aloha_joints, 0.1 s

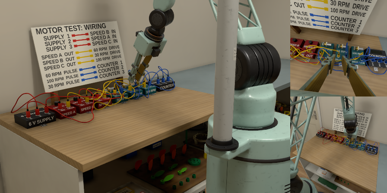R joints 16 27 135 -33 -15 19, 713 -143 116, 53 0 -85, 0 -100 0, 30. Torso joints 47. Camera -522 988 489, 69 -67 -27, -70 -71 -2
[0.274, 0.467, 2.353, -0.575, -0.260, 0.326, 0.17, 0.047]

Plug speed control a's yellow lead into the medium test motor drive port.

[0.276, 0.454, 2.354, -0.614, -0.247, 0.365, 0.17, 0.047]
